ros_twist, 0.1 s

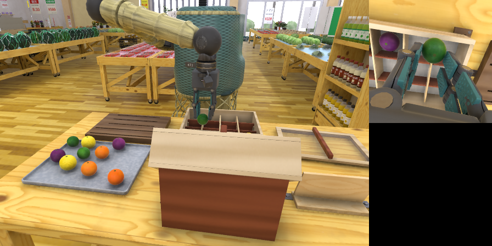R 637 251 124, 1 0 -100, 16 -99 1, 36. Base. Camera 1325 509 423, -82 -40 -42, -44 90 0

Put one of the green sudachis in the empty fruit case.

twist: {linear: {x: -0.073, y: 0.054, z: -0.113}, angular: {x: 0.03, y: -0.01, z: 0.37}}
gripper: {position: 0.034}
cmd_vel: {linear: {x: 0.000, y: 0.000}, angular: {z: 0.00}}
